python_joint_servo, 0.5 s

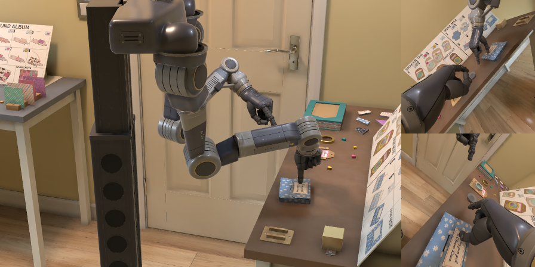R joints -58 26 50 81 17 -81 -67, 443 67 35, 2 7 -100, 25 96 7, 39, tips 16 19 124, 21 104 125, 6 43 74, -10 40 66, -21 39 59. L joints 32 -3 18 115 54 -103 -73, 344 277 108, 18 -16 -97, -74 63 -24, 0, tips 32 -78 94, 29 -110 122, 5 -40 64, -10 -38 58, -22 -38 54. Torso joints 630. Base. Camera 100 -1560 857, 2 92 -38, 100 -2 -1
right.servo_j([-1.018, 0.460, 0.873, 1.405, 0.304, -1.410, -1.173])
right.gripper.move(0.039)
right.move_thumb(0.016, 0.019, 0.124)
right.move_index(0.021, 0.104, 0.125)
right.move_middle(0.006, 0.043, 0.074)
right.move_ring(-0.010, 0.040, 0.066)
right.move_little(-0.021, 0.039, 0.059)
left.servo_j([0.559, -0.050, 0.310, 2.000, 0.945, -1.806, -1.267])
left.gripper.move(0.000)
left.move_thumb(0.032, -0.078, 0.094)
left.move_index(0.029, -0.110, 0.122)
left.move_middle(0.005, -0.040, 0.064)
left.move_ring(-0.010, -0.038, 0.058)
left.move_little(-0.022, -0.038, 0.054)
torso.move(0.630)
base.move(0.000, 0.000, 0.000)

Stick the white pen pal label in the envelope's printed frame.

right.servo_j([-1.015, 0.465, 0.865, 1.435, 0.299, -1.441, -1.157])
right.gripper.move(0.041)
right.move_thumb(0.016, 0.020, 0.125)
right.move_index(0.021, 0.108, 0.123)
right.move_little(-0.020, 0.039, 0.060)
left.gripper.move(0.001)
left.move_index(0.029, -0.110, 0.121)
